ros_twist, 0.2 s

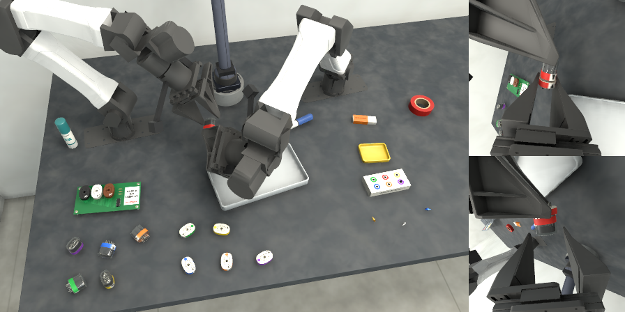R 192 -89 136, 17 63 -76, -37 -67 -64, 50. L 226 -94 120, -60 -60 -53, -1 67 -74, 23. Camera 788 -183 820, -56 15 -81, 26 97 -1

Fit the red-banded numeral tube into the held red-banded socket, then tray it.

right_twist: {linear: {x: 0.030, y: -0.022, z: 0.007}, angular: {x: -0.04, y: -0.23, z: -0.22}}
right_gripper: {position: 0.050}
left_twist: {linear: {x: 0.029, y: -0.007, z: -0.008}, angular: {x: 0.37, y: 0.42, z: 0.40}}
left_gripper: {position: 0.013}
